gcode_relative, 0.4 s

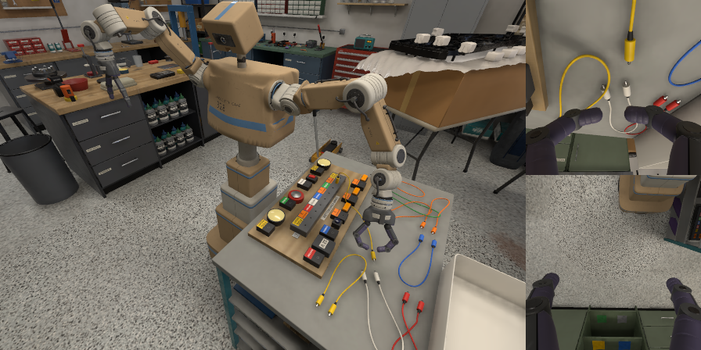R 430 -290 1222, 2 0 -100, 0 100 0, 126, tips 0 -74 146, 0 74 147. L 229 737 906, 42 22 -88, -43 90 2, 23, tips 0 20 130, 0 -19 130. Base. Camera 802 744 1551, -62 -50 -60, -63 78 0

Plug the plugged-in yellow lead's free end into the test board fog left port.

T1 G91 G1 X0.1 Y-0.5 Z-0.2
T2 G91 G1 X0.3 Y0.2 Z-17.0 A-0.4 B-0.3 C0.2 S22.6
